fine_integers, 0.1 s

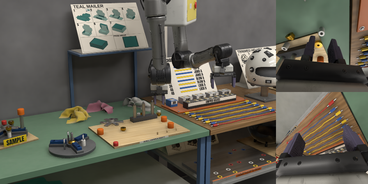R -253 -1 222, -4 -4 -100, 96 26 -5, 94. L 109 -105 81, 1 0 -100, -95 -30 -1, 33. Base. Camera -420 1914 672, 30 -92 -25, -95 -30 -2
-25311,-92,22156,-19071,-24838,960,9400,10943,-10517,8054,-25277,18566,-40,3325,0,0,0

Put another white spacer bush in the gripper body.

-25302,-32,22160,-19068,-24830,950,9400,10963,-10415,5637,-25375,18535,-86,3325,16,17,2
